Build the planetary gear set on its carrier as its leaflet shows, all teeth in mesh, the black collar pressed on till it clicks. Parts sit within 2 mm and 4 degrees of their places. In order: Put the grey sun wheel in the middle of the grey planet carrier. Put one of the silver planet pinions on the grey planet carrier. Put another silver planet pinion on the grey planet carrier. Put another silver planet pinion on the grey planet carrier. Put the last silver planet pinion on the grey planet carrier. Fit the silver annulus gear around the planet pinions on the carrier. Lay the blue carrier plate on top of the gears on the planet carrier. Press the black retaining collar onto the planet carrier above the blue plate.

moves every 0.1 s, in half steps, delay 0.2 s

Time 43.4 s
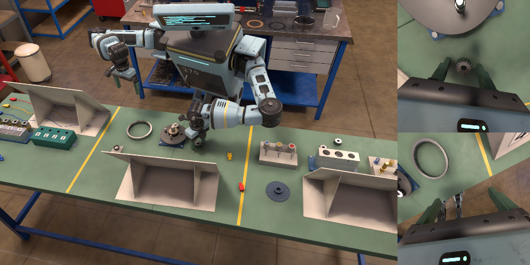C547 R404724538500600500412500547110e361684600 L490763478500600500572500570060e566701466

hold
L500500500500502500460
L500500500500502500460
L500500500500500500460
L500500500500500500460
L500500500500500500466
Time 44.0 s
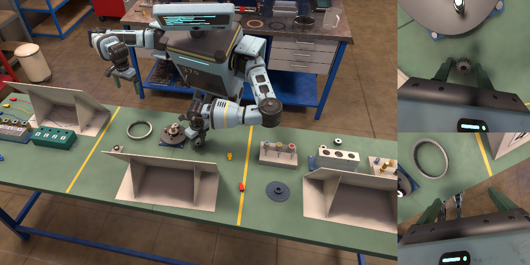C547 R404724538500600500412500547110e361684600 L490763478500600500572500569038e566701466

hold
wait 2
L500478500
L498456502500498500500
L482438507500484500500
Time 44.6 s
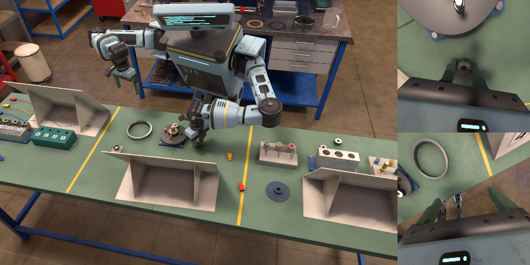C547 R404724538500600500412500547110e361684600 L490762478500600500572500569034e566700465

L465434514500470500500e467464494
L447444521500464500500
L436458527500464500500
L429468530500464500500
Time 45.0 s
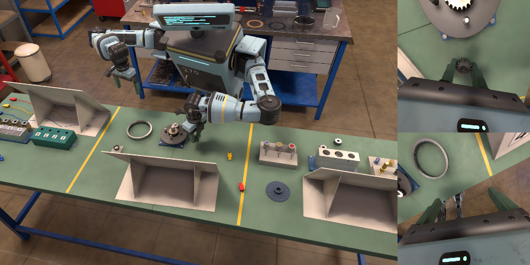C547 R404724538500600500412500547110e361684600 L485749480500600500561500579034e559694464

L427470529500462500500
L425472529500462500500
L425472529500464502500e422478514
L427474529500464502500e423476518
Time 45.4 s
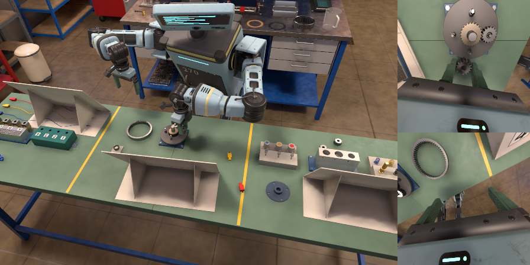C547 R404724538500600500412500547110e361684600 L470742486500600500536500593034e541691465

L434482528500464502500
L447508523500472500500
L463530515500482500500
L480538508
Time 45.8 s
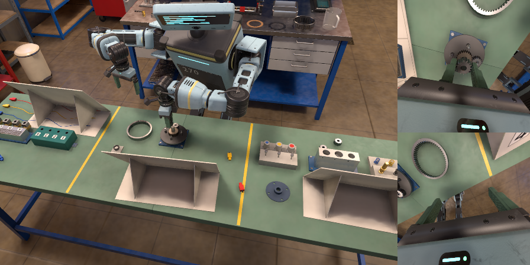C547 R404724538500600500412500547110e361683600 L453739493500600500508500600034e527688469

L495530503
L502516500
hold
hold
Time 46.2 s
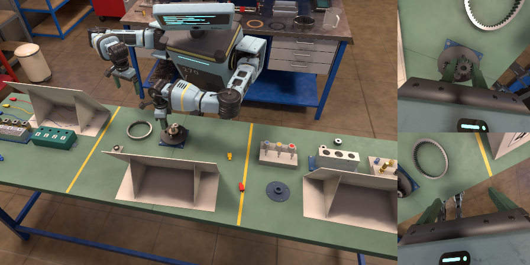C547 R404724538500600500412500547110e361684600 L451745494500600500505500600034e524692470

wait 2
L498502500
L496506499500498502500
L498510500
L500510500
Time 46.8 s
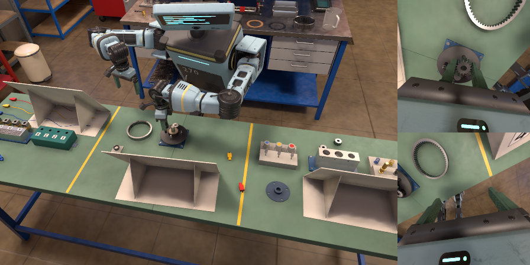C547 R404724538500600500412500547110e361684600 L450746494499600500504500600034e524692470

L500510500
L500510500
L500512500
L500512500
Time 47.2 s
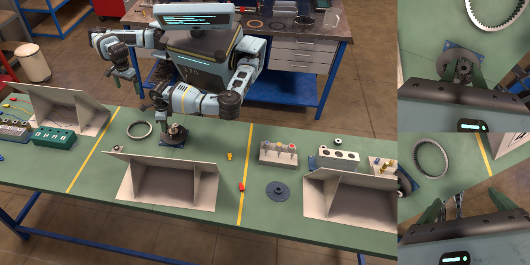C547 R404724538500600500412500547110e361684600 L450748494499600500504500600034e524694470

L500512500
L500510500
L500512500
L500512500
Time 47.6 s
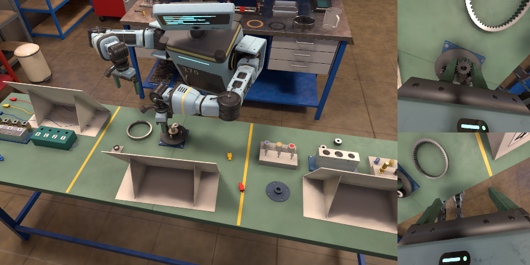C547 R404724538500600500412500547110e361684600 L451750494499600500504500600034e524695470

L500510500
L500510500
L500510500
L500512500e496498501
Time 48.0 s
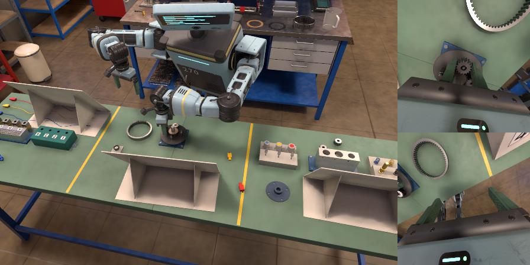C547 R404724538500600500412500547110e361684600 L451753494499600500504500600034e524697470

L500508500
L500504500
hold
hold
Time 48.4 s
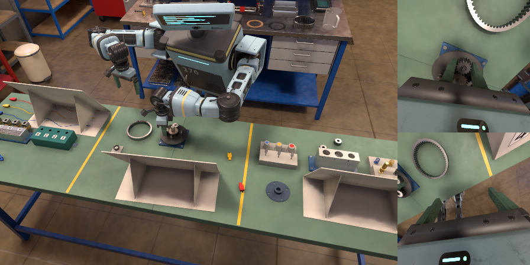C547 R404724538500600500412500547110e361684600 L451755494499600500504500600034e524696470

L500500500
hold
hold
hold
L500500500500500500515
L500500500500500500510
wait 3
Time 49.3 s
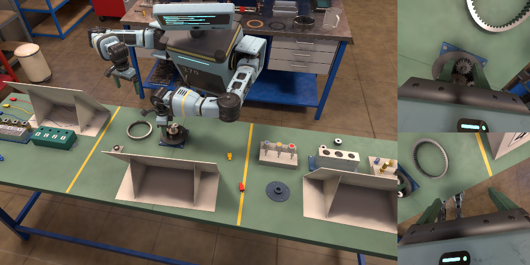C547 R404724538500600500412500547110e361684600 L451755494499600500504500600044e524696470

hold
L500480500
L500454500500498500500
L507426497498492500500
L513408498500488500516
L523398496500482502500e521442496
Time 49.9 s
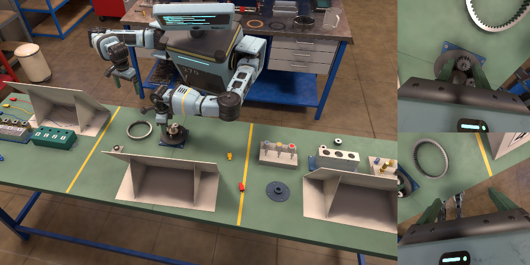C547 R404724538500600500412500547110e361684600 L451745494499600499501501600044e525692470

L538402493498478502500e538440493
L565426490498476502500
L588454488500476502500
L600478486500478500500
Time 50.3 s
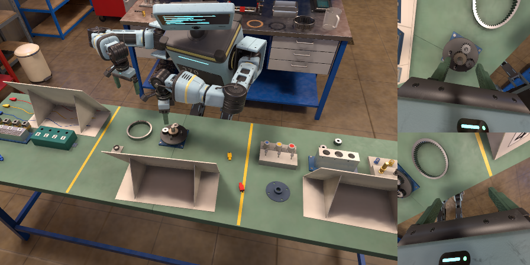C547 R404724538500600500412500547110e361683600 L458726493497600498488502599060e534681468

L607494485500478500500
L608502486500480500500e613500495
L608502486500480502500
L609502484500480502500
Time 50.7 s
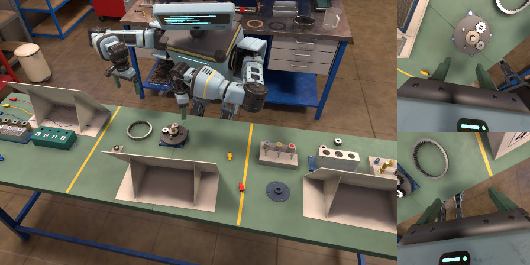C547 R404724538500600500412500547110e361683600 L480722490497600497471502596060e556680465

L611504484500480500500
L608504486500478500500
L608502486500478500500
L608502486500480500500
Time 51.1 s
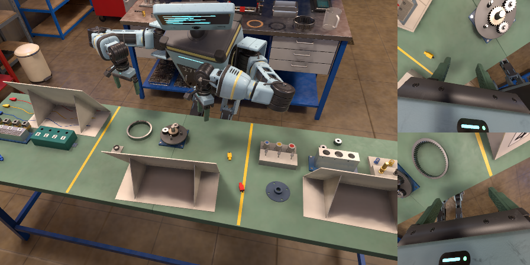C547 R404724538500600500412500547110e361683600 L504723487496600495457502590060e583683470

L608502486498480500500
L609500484498480500500
L609502484500480502500
L609502484500478502500
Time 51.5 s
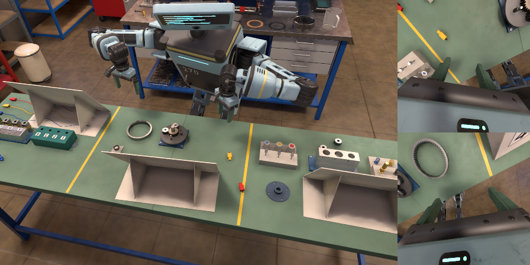C547 R404724538500600500412500547110e361683600 L528723483495600493443503582060e608687484

L608502486498478500500
L608500486498480500500
L609500484498480500500e561520607
L609502484498480500500e546524602
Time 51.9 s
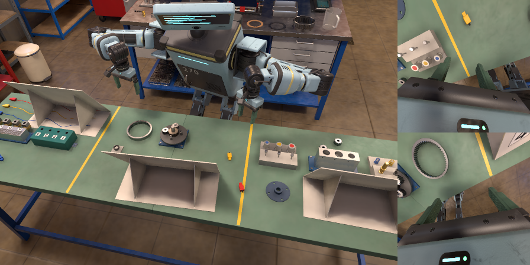C547 R404724538500600500412500547110e361683600 L551724480495600492431502572060e628690508

L607502485498480502500e533524596
L608502486498478502500e524522590
L609502484500478500500e519508583
L609502484500480500500e514492578
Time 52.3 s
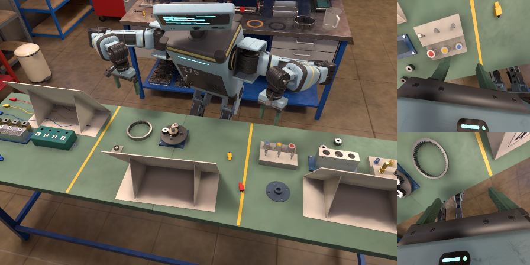C547 R404724538500600500412500547110e361684600 L575724477495599490420502560060e636696530

L609502484498480500500e509476573
L608500486498478500500
L608500486498478500500
L609502484498480502500
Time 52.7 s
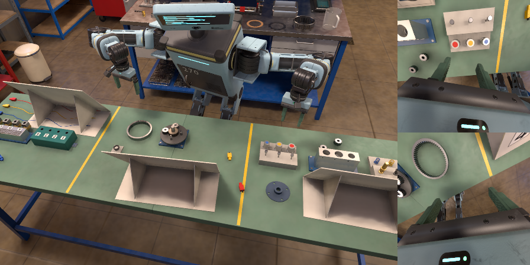C547 R404724538500600500412500547110e361684600 L599724474495599489412501547060e638693545

L609506484498478502500e500502522
L605520485498476500500e499506514
L596540487498476500500e500510512
L575566490498484500500
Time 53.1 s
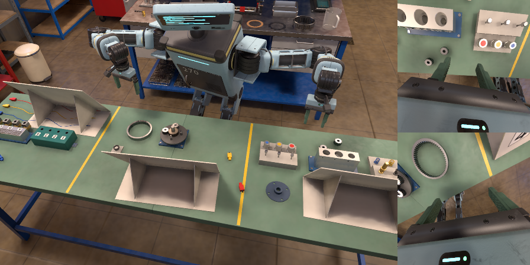C547 R404724538500600500412500547110e361684600 L623725470496599487405500532060e638693551

L552586492
L527594495
L509588498e499520506
L500566500
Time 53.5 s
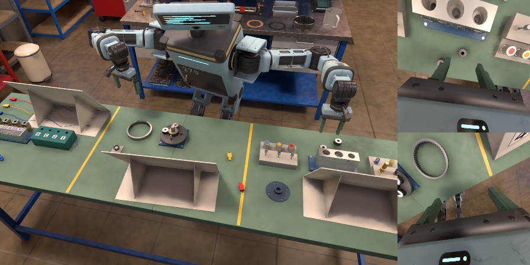C547 R404724538500600500412500547110e361684600 L638741469496599486403500523060e638695553

L500542500
L498520500
hold
hold
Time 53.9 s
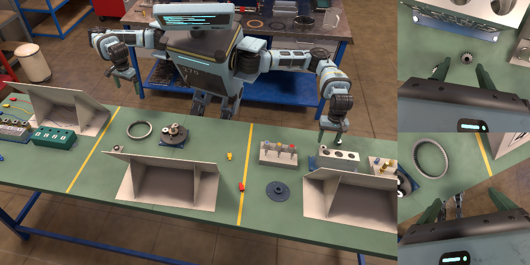C547 R404724538500600500412500547110e361684600 L638754468497599486403500523060e637697553

hold
hold
L498502500500492500500
L494506499500484500500
L492510499500476500500
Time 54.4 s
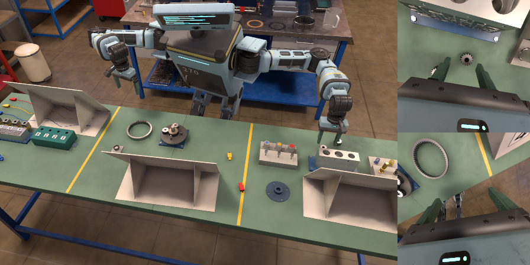C547 R404724538500600500412500547110e361684600 L638754468497599486402500522060e637697553

L490514498500474500500
L493526497500484500500
L495536495500494500500e500514492
L497532495e500514492
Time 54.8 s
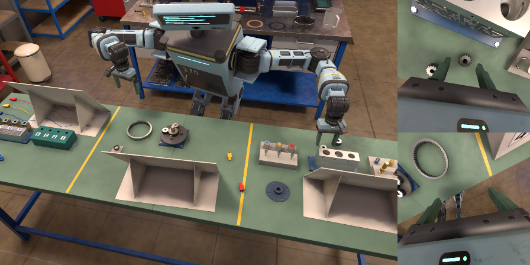C547 R404724538500600500412500547110e361684600 L636756468499599485400500505060e638697553

L499522496
L500510498
hold
L500500500
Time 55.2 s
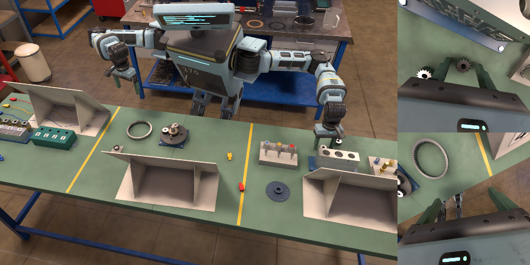C547 R404724538500600500412500547110e361683600 L636763467499599485400500504060e637699551

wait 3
L500500500500500500460
L500500500500500500460
L500500500500500500460
L500500500500500500460
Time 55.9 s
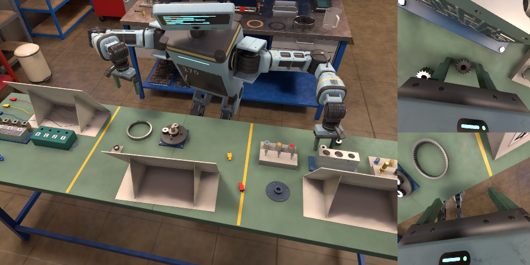C547 R404724538500600500412500547110e361684600 L636763467499599485400500504046e637699551

L500500500500500500466
hold
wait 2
L500478500
L498454500
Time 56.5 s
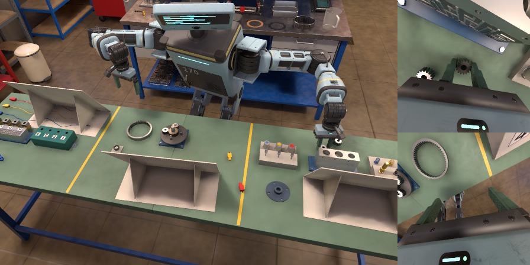C547 R404724538500600500412500547110e361684600 L636763467499599485400500504034e637699552

L490428500
L480408500e500490500
L465404502
L448412505
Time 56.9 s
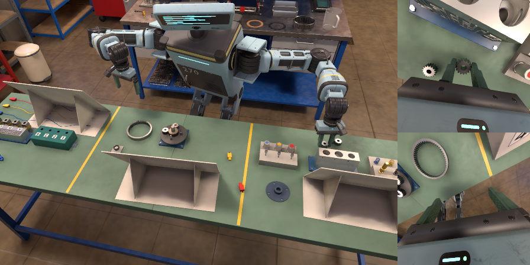C547 R404724538500600500412500547110e361684600 L634748467500599485400500504034e638696552

L424440506
L403470506e501498482
L395490507e501506474
L393498506
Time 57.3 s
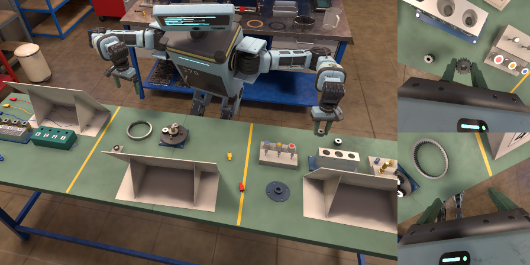C547 R404724538500600500412500547110e361684600 L621735468500599485400501504034e638694550

L393502508
L392500510500500502500
L390500510e495498442
L391500508e491504427
